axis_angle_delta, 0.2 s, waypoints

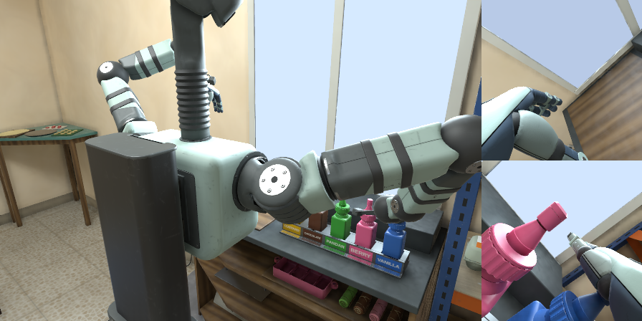R 518 -317 127, 46 0 -89, 89 -1 46, 25, tips 47 87 62, 22 121 82, 4 129 86, -15 122 82. L 438 332 394, 0 0 -100, -99 -17 0, 81, tips 13 10 103, 18 -89 104, 3 -89 105, -11 -90 102. Base. Camera -387 -489 593, 73 61 -32, 64 -77 -2

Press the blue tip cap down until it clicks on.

right position: -0.1 -0.1 -1.5; rotation: -0.09 1.00 0.03 0.6; index: 0.0 0.0 0.0; middle: 0.0 -0.1 0.0; ring: 0.0 0.1 -0.1
left position: 0.1 -0.1 0.0; rotation: 0.67 0.74 0.08 0.2
base: 0.0 0.0 0.0
